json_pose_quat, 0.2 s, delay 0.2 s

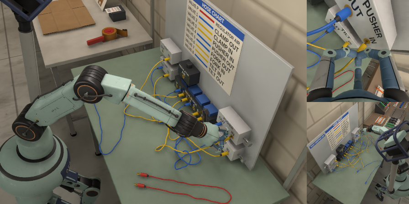R 739 -61 153, 69 22 -69, 59 -72 36, 2, tips 0 -10 133, 5 3 130, -8 6 134. Base. Camera 447 -811 1105, 1 72 -70, 100 -2 0
{"arm": {"position": [0.739, -0.061, 0.153], "rotation": [0.043, 0.840, 0.371, 0.393], "gripper": 0.002, "thumb": [0.000, -0.010, 0.133], "index": [0.005, 0.003, 0.130], "middle": [-0.008, 0.006, 0.134]}, "base": [0.000, 0.000, 0.000]}

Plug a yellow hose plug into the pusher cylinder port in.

{"arm": {"position": [0.734, -0.063, 0.153], "gripper": 0.000, "thumb": [0.000, -0.002, 0.128], "index": [0.000, 0.001, 0.127], "middle": [0.002, -0.001, 0.126]}}
